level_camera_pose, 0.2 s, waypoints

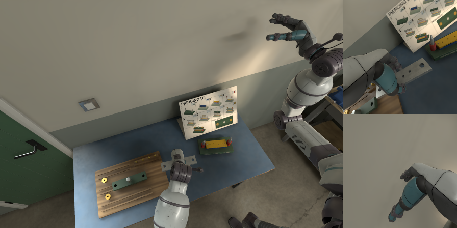R 413 416 701, -91 0 41, 41 -6 91, 119, tips 21 -14 152, 30 130 154, 6 130 155. L 14 1025 329, 0 100 -1, 22 -1 -97, 44, tips 22 -26 153, 34 -90 155, 9 -90 155. Base. Camera 1156, -2 83 55, 100 3 0
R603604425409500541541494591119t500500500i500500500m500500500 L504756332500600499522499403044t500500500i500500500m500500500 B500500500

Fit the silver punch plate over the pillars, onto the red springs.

R603604425408500540540494592119 L535749351500600499516499401029t503464490i498518496m499518494
